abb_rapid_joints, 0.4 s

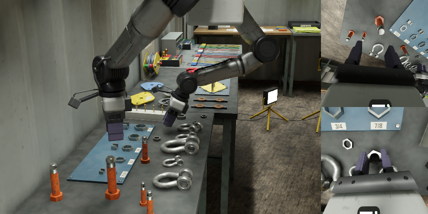R joints -43 -6 -20 115 -24 -50 11, 176 -80 52, 43 5 -90, 12 -99 0, 32. L joints 47 90 -94 126 59 -54 65, 255 444 208, 0 0 -100, 33 -94 0, 59. Torso joints 761. Base. Camera -12 1426 597, 14 -94 -31, -99 -14 -2
T_ROB_R: MoveAbsJ [-43.1,-6.4,-20.1,115.0,-24.0,-50.3,11.1], vmax, fine, tool0;
T_ROB_R: g_MoveTo 32.3;
T_ROB_L: MoveAbsJ [47.4,89.9,-93.9,125.6,58.7,-53.9,65.5], vmax, fine, tool0;
T_ROB_L: g_MoveTo 59.0;
Set_torso [760.7];
Set_base [0.0,0.0,0.0];

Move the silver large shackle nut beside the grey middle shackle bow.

T_ROB_R: MoveAbsJ [-41.6,-6.5,-19.0,109.1,-24.1,-45.9,12.5], vmax, fine, tool0;
T_ROB_R: g_MoveTo 0.0;
T_ROB_L: MoveAbsJ [47.4,90.0,-93.9,125.7,58.7,-53.9,65.5], vmax, fine, tool0;
Set_base [-0.1,0.0,0.0];
